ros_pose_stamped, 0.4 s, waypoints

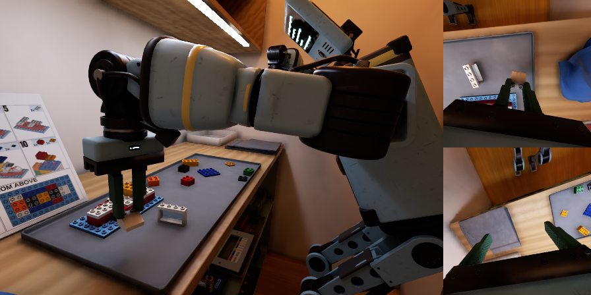R 401 -201 1126, -1 0 -100, 0 100 0, 110. L 404 645 935, -1 1 -100, 22 98 0, 24. Camera 115 890 1125, 43 -87 -22, -89 -46 6
right_pose: {position: {x: 0.4014, y: -0.2009, z: 1.1256}, orientation: {x: 0.000, y: -1.000, z: 0.000, w: 0.004}}
right_gripper: {position: 0.1100}
left_pose: {position: {x: 0.4044, y: 0.6453, z: 0.9354}, orientation: {x: -0.108, y: -0.994, z: -0.003, w: 0.005}}
left_gripper: {position: 0.0243}

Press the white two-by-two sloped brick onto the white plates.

right_pose: {position: {x: 0.4013, y: -0.2010, z: 1.1253}, orientation: {x: 0.000, y: -1.000, z: 0.000, w: 0.004}}
left_pose: {position: {x: 0.4626, y: 0.6294, z: 0.9381}, orientation: {x: -0.386, y: -0.923, z: -0.002, w: 0.004}}
left_gripper: {position: 0.0148}
